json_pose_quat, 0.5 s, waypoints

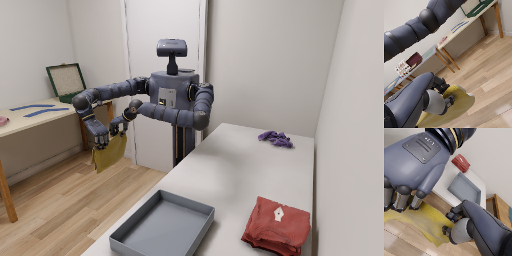R 600 -92 222, 0 -14 -99, -1 99 -14, 6, tips 16 40 122, 22 61 126, 3 61 126, -13 58 123, -28 55 109. L 458 -93 222, 0 -14 -99, 0 99 -14, 5, tips 20 -42 122, 22 -63 126, 3 -61 126, -13 -57 123, -28 -56 110. Base. Camera 1404 755 742, -85 -39 -36, -42 91 2
{"right": {"position": [0.600, -0.092, 0.222], "rotation": [0.000, 0.003, -0.998, 0.069], "gripper": 0.006, "thumb": [0.016, 0.040, 0.122], "index": [0.022, 0.061, 0.126], "middle": [0.003, 0.061, 0.126], "ring": [-0.013, 0.058, 0.123], "little": [-0.028, 0.055, 0.109]}, "left": {"position": [0.458, -0.093, 0.222], "rotation": [0.001, 0.000, -0.998, 0.068], "gripper": 0.005, "thumb": [0.020, -0.042, 0.122], "index": [0.022, -0.063, 0.126], "middle": [0.003, -0.061, 0.126], "ring": [-0.013, -0.057, 0.123], "little": [-0.028, -0.056, 0.110]}, "base": [0.000, 0.000, 0.000]}

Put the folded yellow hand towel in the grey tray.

{"right": {"position": [0.601, -0.090, 0.222], "rotation": [0.000, 0.002, -0.998, 0.070], "gripper": 0.000, "thumb": [0.019, 0.064, 0.111], "index": [0.020, 0.042, 0.119], "middle": [0.004, 0.051, 0.121], "ring": [-0.012, 0.050, 0.120]}, "left": {"position": [0.458, -0.091, 0.222], "rotation": [0.001, 0.004, -0.998, 0.068], "gripper": 0.000, "thumb": [0.019, -0.065, 0.111], "index": [0.020, -0.044, 0.119], "middle": [0.004, -0.051, 0.122], "ring": [-0.012, -0.054, 0.122]}, "base": [0.032, 0.000, -0.002]}
